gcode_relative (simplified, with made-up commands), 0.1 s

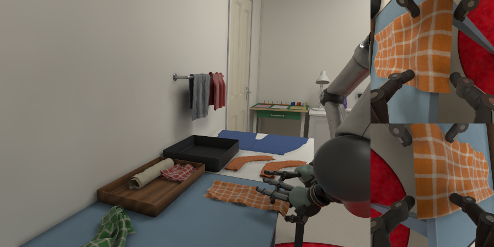R 344 -80 6, 62 47 -63, 71 0 70, 51, tips 0 -35 145, 23 103 129, 0 33 147, -23 103 129. L 346 24 5, 63 -44 -64, -71 0 -71, 51, tips 0 35 145, 23 -102 129, 0 -34 146, -23 -99 133. Camera 283 869 448, 43 -88 -19, -90 -44 0

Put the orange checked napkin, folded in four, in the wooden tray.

T1 G91 G1 X0.0 Y0.0 Z0.0 A0.0 B0.0 C0.0 S41.9
T1 M100 (thumb) 0.0 1.6 0.0
T1 M100 (middle) 0.0 -1.8 0.0
T2 G91 G1 X0.0 Y0.0 Z0.0 A0.0 B0.0 C0.0 S42.6
